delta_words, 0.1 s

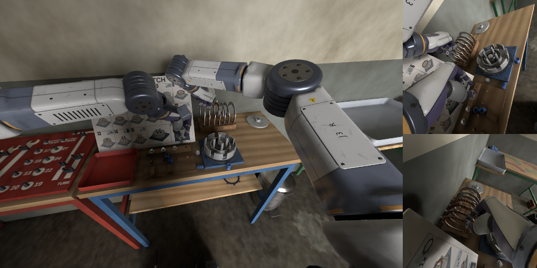R 11 321 579, -9 93 36, 99 3 16, 0, tips 15 40 124, 17 53 126, 7 44 67, -10 41 60, -21 40 54. L -63 329 372, 0 100 0, -53 0 -85, 4, tips 15 -33 125, 16 -60 125, 7 -44 75, -10 -40 66, -21 -39 60. Base. Camera 1306, 0 65 76, 100 0 0

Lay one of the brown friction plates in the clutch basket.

R right 1 up 25 near 2 cw 1 tipleft 1t501510497i501491496m500500497r500501497l500501498 L right 0 close 1t500500500i500500500m500500500r500500500l500500501
